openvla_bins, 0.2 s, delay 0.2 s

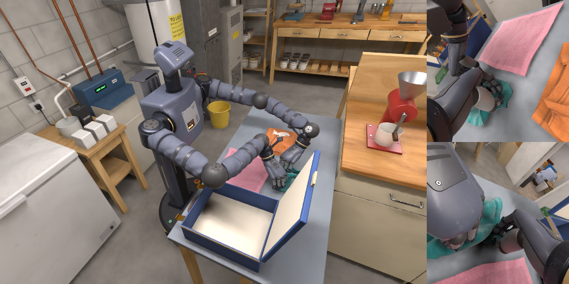R 302 193 1035, 10 77 62, 54 48 -69, 6, tips 16 39 122, 21 59 124, 4 62 124, -13 59 122, -27 61 109. L 363 126 1108, 6 77 64, 87 -36 35, 9, tips 16 -37 122, 21 -60 124, 4 -63 124, -12 -60 122, -28 -62 110. Base. Camera 854, -9 -76 -64

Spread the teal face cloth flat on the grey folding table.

129 129 127 126 129 128 5 128 128 128 128 127 128 128 128 128 128 128 128 128 128 128 127 128 128 128 128 128 10 128 128 128 128 128 128 128 128 128 128 128 128 128 129 128 128 128 128
